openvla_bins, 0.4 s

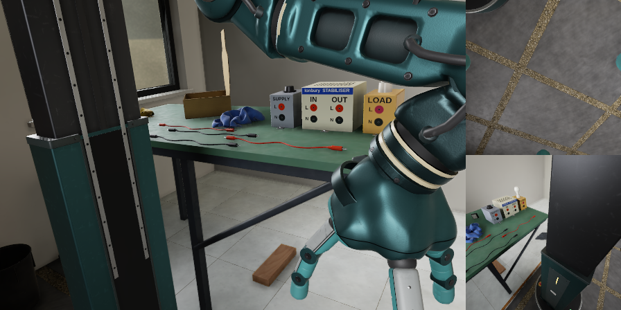R 140 156 318, 8 95 30, 79 12 -60, 148, tips 0 -84 153, 73 42 153, -73 42 153. Base. Camera 305, -8 -95 -30

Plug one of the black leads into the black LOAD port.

128 127 129 128 128 128 255 128 128 128 128 128 128 128 128 128 141 129 162
